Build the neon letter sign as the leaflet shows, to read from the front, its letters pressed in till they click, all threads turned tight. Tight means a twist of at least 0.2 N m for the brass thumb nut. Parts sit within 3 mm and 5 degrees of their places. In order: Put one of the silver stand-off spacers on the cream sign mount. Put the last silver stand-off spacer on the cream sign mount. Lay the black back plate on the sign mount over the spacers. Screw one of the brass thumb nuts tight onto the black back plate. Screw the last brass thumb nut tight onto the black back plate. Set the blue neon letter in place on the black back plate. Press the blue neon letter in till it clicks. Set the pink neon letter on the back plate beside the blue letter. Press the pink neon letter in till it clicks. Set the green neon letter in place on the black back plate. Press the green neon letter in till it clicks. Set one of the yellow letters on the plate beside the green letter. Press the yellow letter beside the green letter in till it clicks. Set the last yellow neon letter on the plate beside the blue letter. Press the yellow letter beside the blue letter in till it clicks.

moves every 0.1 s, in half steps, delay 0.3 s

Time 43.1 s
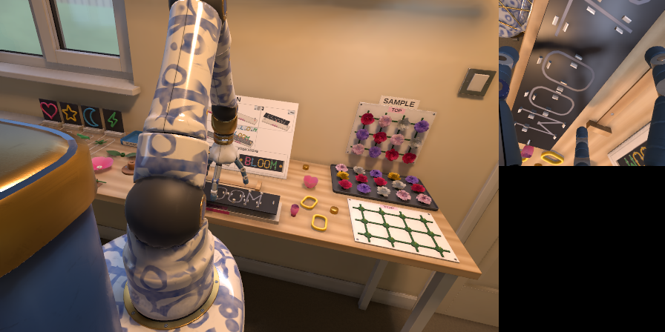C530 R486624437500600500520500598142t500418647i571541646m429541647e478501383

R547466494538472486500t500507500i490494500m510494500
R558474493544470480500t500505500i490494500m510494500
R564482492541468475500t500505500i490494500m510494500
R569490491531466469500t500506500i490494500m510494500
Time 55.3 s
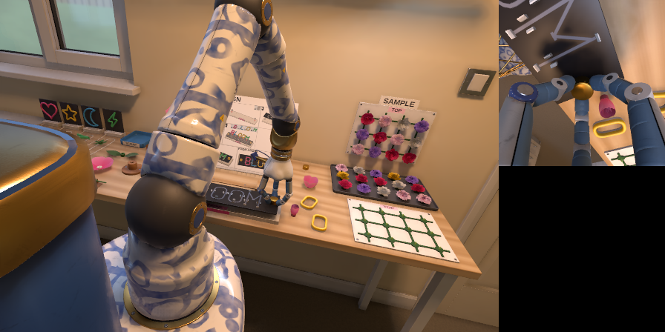C530 R528626423500600499593501538019t500483646i516510646m485509646e497501380

R497498504500612500500e476506514
R497498504501614502500
R499500503501614502500
R497500504500614500500
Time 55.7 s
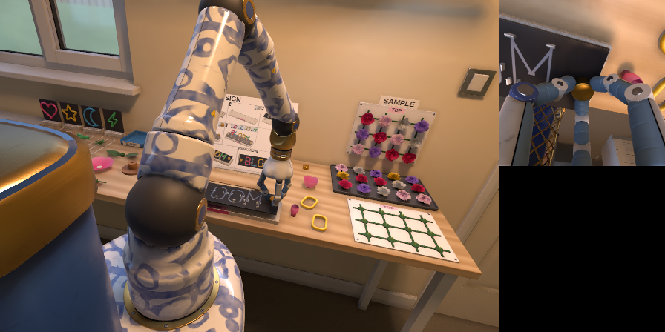C530 R528626423500600499584500445019t500483646i515511646m484509647e490503384

R497500504500614500500
R497500504500614500500i480487488
R499500503500612500500
R497500504498612501500
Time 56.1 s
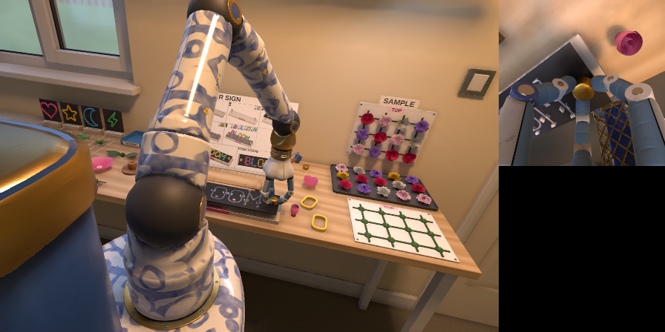C530 R528626423499600500523500403020t500484646i516511646m485510647e484505388

R499500503498606501500
R497500504500566500500
R497500502500524500500i477490487m518486488
hold
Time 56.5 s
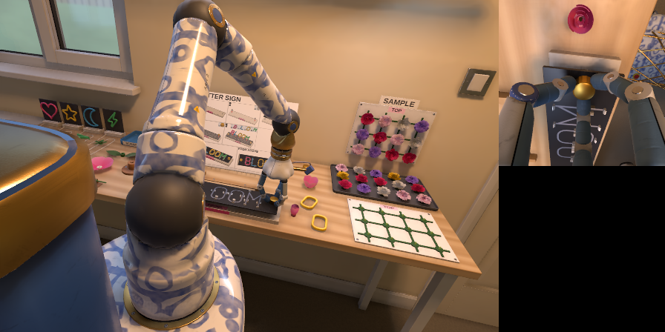C530 R528626423500600500442499419020t500484646i517510647m486511646e477509392

hold
R500500500500500500500
hold
hold
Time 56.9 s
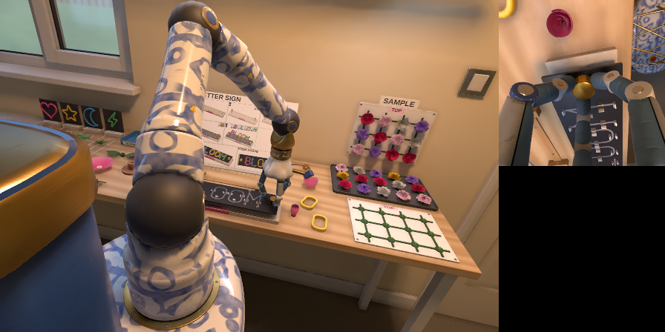C530 R528626423500600499420499440020t500483646i518509647m487510646e474511394

hold
R500500500500500500500i476491487m517486488
hold
hold
hold
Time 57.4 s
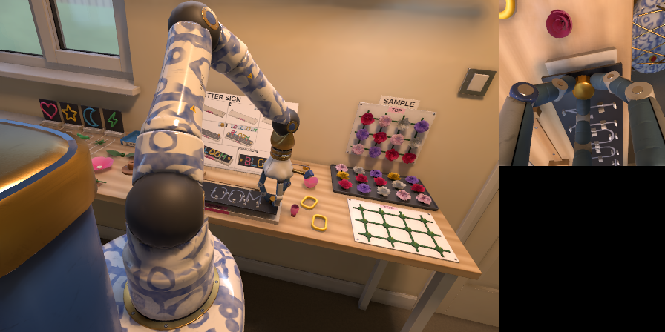C530 R528626423500600499420500440019t500483646i518509646m487510646e474511394

R498500501500496500500t501512494i478490488m518488489
R499500503500484500500t500506497i489495495m509494495
R497500504501468502500t500499500i500499500m501500500
R497500502501434502500i501500500m499501500
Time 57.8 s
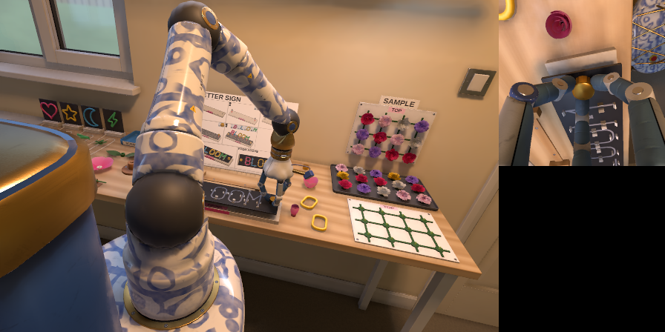C530 R528626423500600499419500441019t500483646i517510646m485509646e474511394

R497500499500402500500t500498500i501500500m499501500
R499500498500388500500t500498500i501499499m498501500
R502500499500384500500t500497500i502499499m497502500
R502500499502386499500t500497500i503500499m497502500
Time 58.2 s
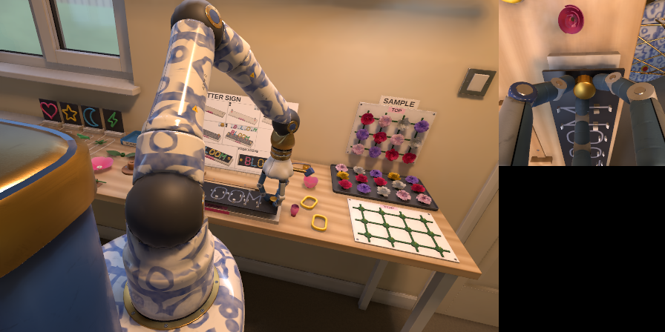C530 R528626424499600500437500422023t500482646i519513647m485509647e476509392

R501500497500386500500
R499498498500386500500i501500500
R500498500500386500500t500499500m498501500
R502498499502388499500t500498501
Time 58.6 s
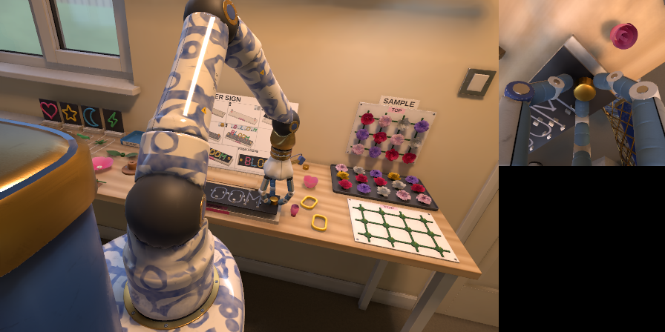C530 R528626423499600500518500402028t500479646i521512646m482511647e483505388

R502500499500388500500
R500500500500386500500
R500500500500386500500t500499500
R500500500500388500500
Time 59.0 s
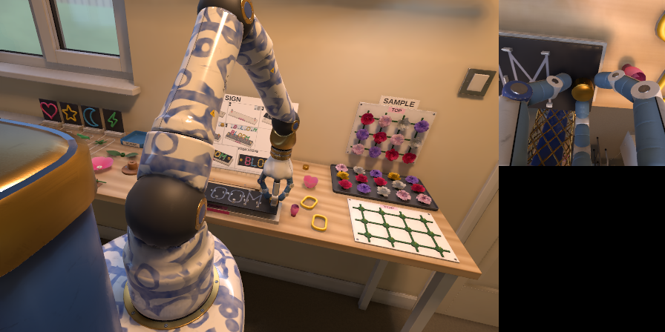C530 R528626423500600499581500441031t500478646i522513646m480512647e490503384

R500500500500388500500
R500498500500386500500
R502498499500386500500
R502500499500388500500
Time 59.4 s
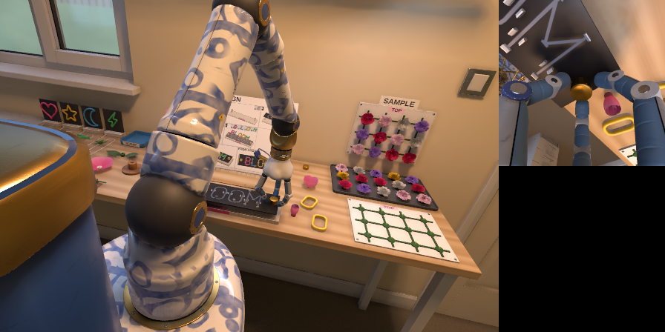C530 R528626423500600499597500522033t500476647i522512646m479513647e496502380

R500500500500388500500
R500500500500386500500
R500500500500386500500
R500500500500388500500
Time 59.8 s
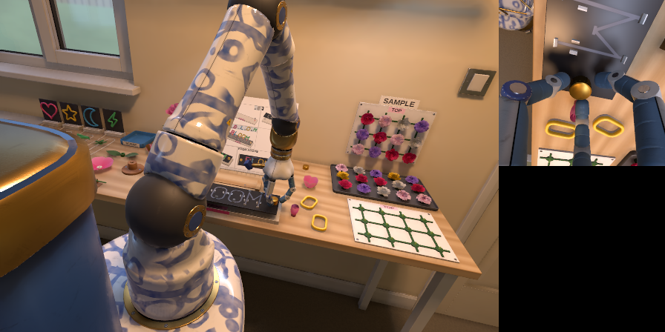C530 R528626423500600500537500593033t500476647i522512646m479513647e503501377

R499500498500388500500
R499500498500386500500
R502500499500386500500
R502500499500388500500
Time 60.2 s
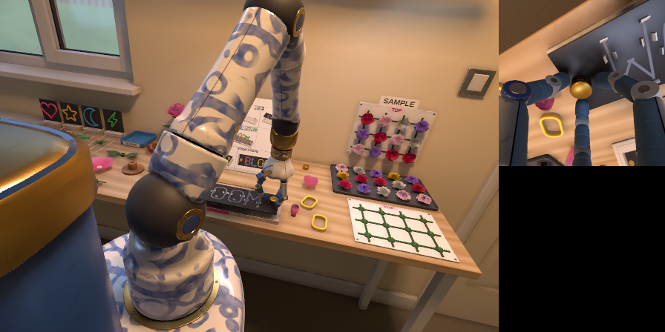C530 R528626423500600500463500593033t500476647i522512646m479513647e510502373

R500500500500388500500
R500500500500386500500e538514479
R500500500500386500500
R499500498500388500500
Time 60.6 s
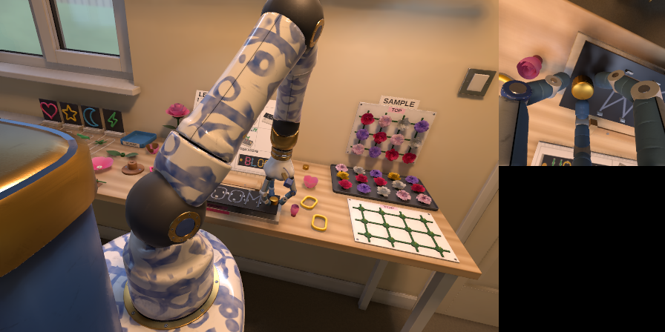C530 R528626423499600500403499523033t500476647i522512646m479513647e517504369

R500500500500388500500
R502500499500386500500
R500500500500394500500
R500500500500434500500
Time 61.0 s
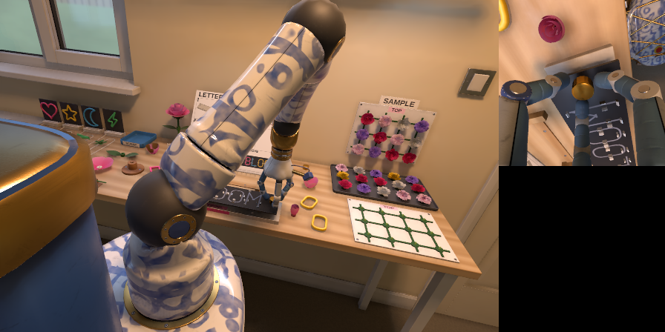C530 R528626423499600499419499441033t500476647i522512646m479513647e524507365

hold
hold
hold
Rt500505500i496498500m504497500
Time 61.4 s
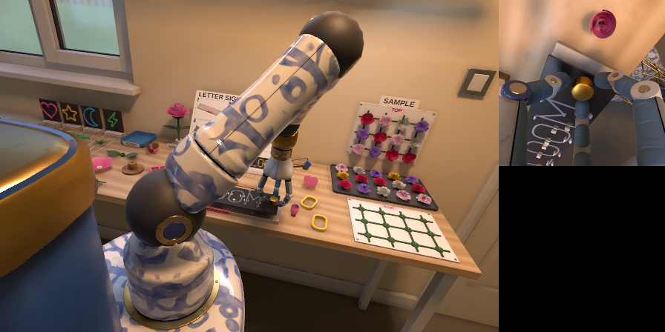C530 R528626423500600499475499403033t500476647i522512646m479513647e530510362

hold
Rt500505500m505497500
Rt500505500i496498500m505497500
Rt500505500i496498500m501500499
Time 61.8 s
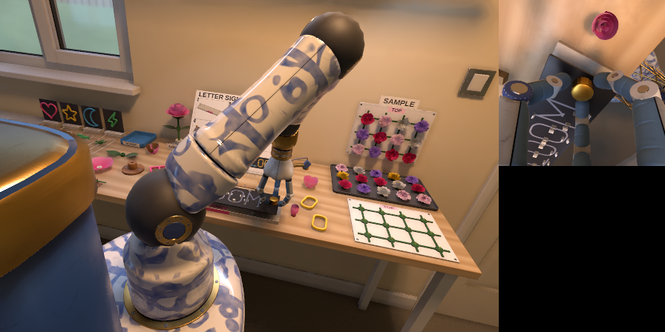C530 R528626423500600499478499402031t500477647i521512646m480512647e530511361

Rt500500499i496498500m500500499
Rt500504498i496497498m507495497
Rt500510495i489493494m515491493
Rt500513494i487492492m518490491
Rm516491492
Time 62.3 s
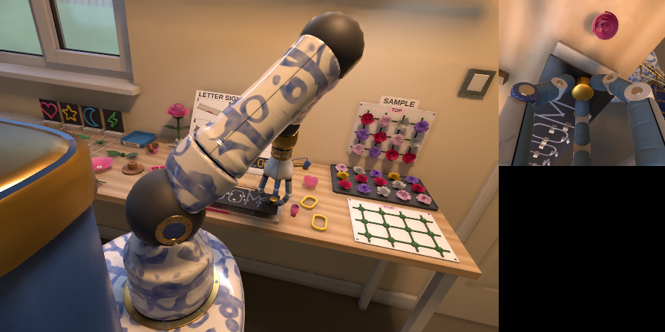C530 R528626423500600499478499402023t500482647i516510647m482511647e530510361

R500498500500506500500
R500498500500516500500t500511495
R500498500502544499500i487493493m515490492
R500498500502582499500
R500498500500606500500t500512494i485493492m515489491
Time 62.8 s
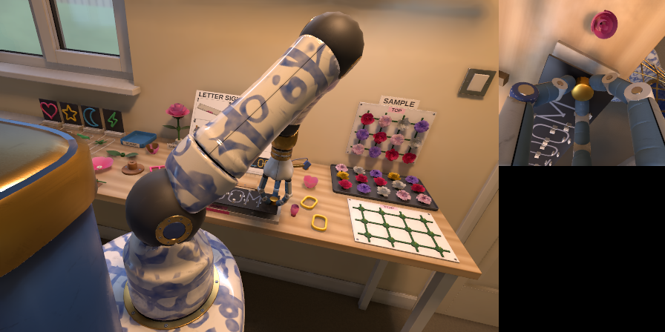C530 R528626423499600499475499403020t500483646i516509646m484510647e530510362

R500498500500612500500t500514494i483492491m517488490
R500498500500614500500t500515492i481491489m519487488
R500498500500614500500t500516492i480490488m520487488
R500498500500614500500
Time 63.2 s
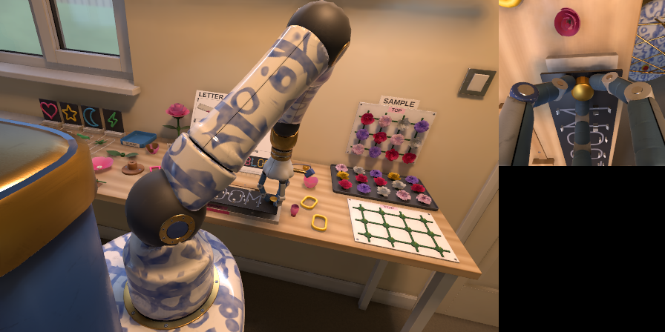C530 R528626423500600500430500429020t500483646i516509646m485510647e525507364

R498498501500614500500
R498498501500612500500
R498498501500612500500
R499498503501614502500i479491488m518486488
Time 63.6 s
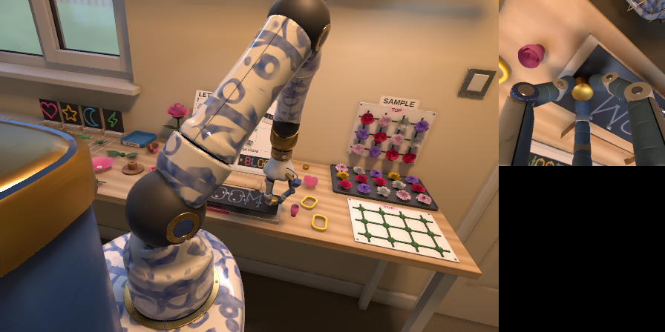C530 R528626423500600500400500507019t500483646i516509646m485510646e518504368

R499498503501614502500
R499498503500614500500
R499498503498614501500
R499498503500612500500
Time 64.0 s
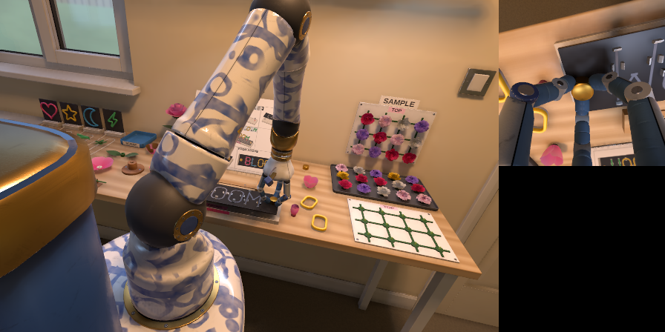C530 R528626423499600500449500586019t500483646i516508646m485509646e511502372

R499498503500612500500
R499498503500614500500i481492489m519488489
R499498503501614502500
R499498503500614500500
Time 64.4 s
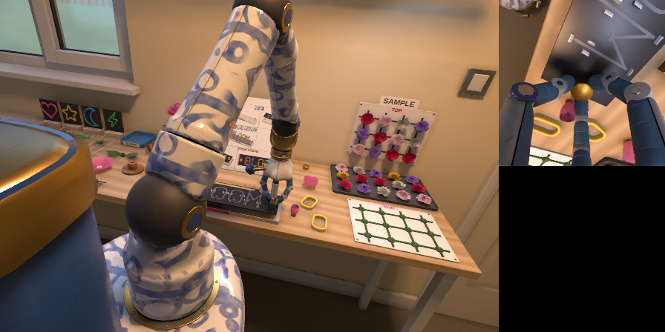C530 R528626423500600499532501595019t500483646i515508646m484508646e504501376

R499498503500612500500
R499498503500612500500m521488488
R499498503500614500500
R499498503500614500500i483489490
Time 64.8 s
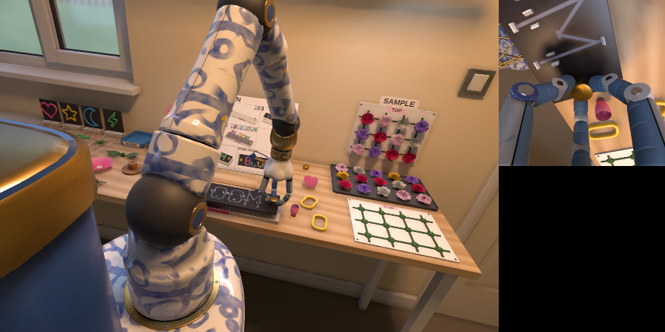C530 R528626423499600499588501547019t500483646i515509646m484508647e498502380

R501498502500614500500
R498498501500612500500e473506513
R498498501500612500500
R498498501500614500500
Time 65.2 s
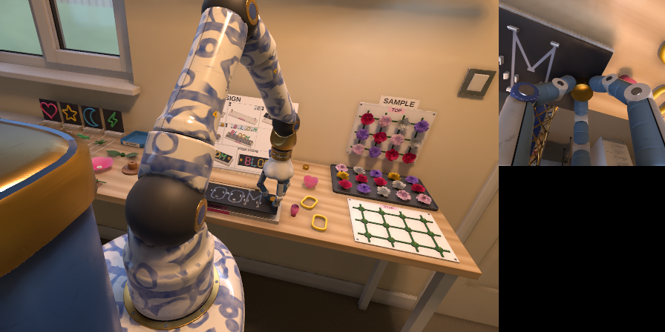C530 R528626423499600499593500464019t500483646i514510646m483508647e491503384

R498498501500614500500i481489488m521487487
R498498501500614500500
R498498501500614500500
R498498501500612500500
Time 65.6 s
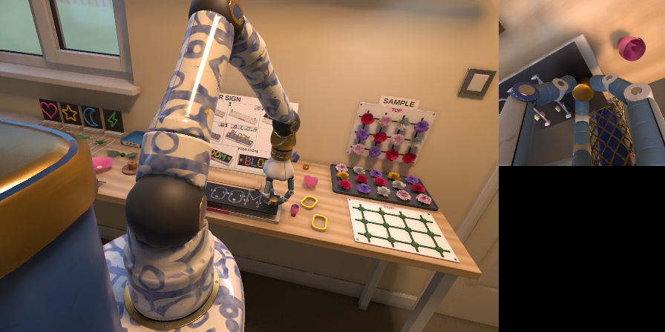C530 R528626423499600500523500403019t500484646i516509646m484510647e485505387

R498498501498612501500
R498498501498588501500m519485488
R497498502500542500500
R497498502500510500500i478491488m518485488
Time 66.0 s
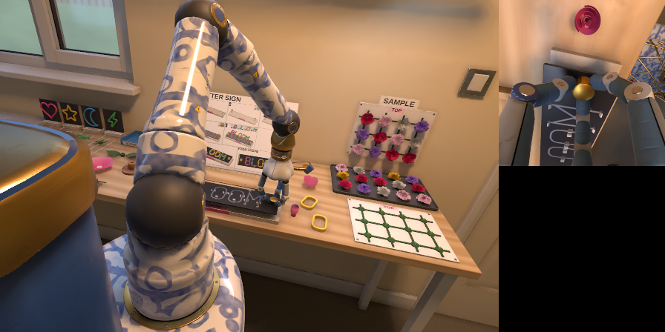C530 R528626423500600500442500419019t500484646i517509646m486510647e477508392

R498498501
hold
R500500500500500500500
hold
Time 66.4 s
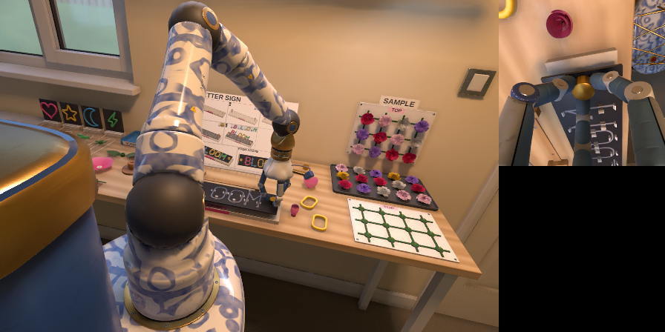C530 R528626423500600500420500440019t500484646i518509646m486510647e474511394

hold
hold
R498498501500486500500t500509496i486494493m511491494
R497498502500468500500t500502499i497499499m502498499
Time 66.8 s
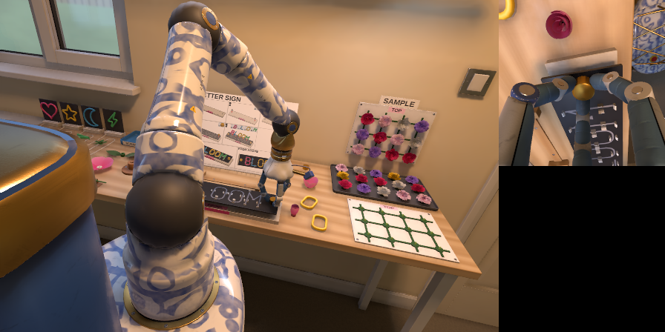C530 R528626423500600500420500440019t500484646i517509646m486510647e474511394

R497498502500434500500t500499500i501500500m500501500
R497500502500402500500t500499500i501500500m499501500
R499500498500386500500t500498500i501500500m498501500
R499500498500384500500t500497499i501499499m498501499
